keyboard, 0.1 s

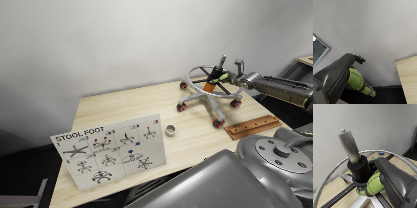R 377 402 584, -60 64 48, 61 -1 79, 68, tips 15 8 125, 23 93 127, 5 90 125, -10 43 56, -22 42 51. L -517 169 184, -25 91 34, 54 42 -73, 96, tips 15 8 124, 24 -102 125, 7 -102 125, -10 -40 66, -22 -39 60. Base. Head -25 48. Camera 631, 0 74 67, 100 0 0

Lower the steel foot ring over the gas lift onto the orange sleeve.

R> f1 x15 L> s1 x1
